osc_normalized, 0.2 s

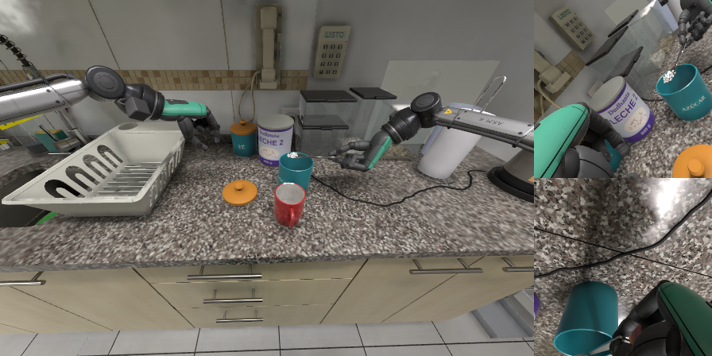R 575 -203 1033, 27 95 -19, -29 -11 -95, 0, tips 15 40 124, 17 52 125, 6 45 62, -10 43 56, -22 42 51. L 574 137 1081, 19 -23 -96, -59 75 -30, 12, tips 15 -28 124, 15 -65 126, 7 -44 74, -10 -40 66, -21 -39 60. Camera 145 -2 1307, 77 -2 -63, -3 -100 0

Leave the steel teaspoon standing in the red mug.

[-0.030, -0.005, 0.004, 0.057, -0.090, 0.018, 1.00, 0.000, 0.000, 0.000, 0.000, 0.000, 0.000, 0.000, 0.000, 0.000, 0.000, 0.000, 0.000, 0.000, 0.000, 0.000, 0.000, 0.000, 0.000, 0.000, 0.000, 0.000, 0.76, 0.000, 0.000, 0.000, 0.000, 0.000, 0.000, 0.000, 0.000, 0.000, 0.000, 0.000, 0.000, 0.000, 0.000, 0.000]
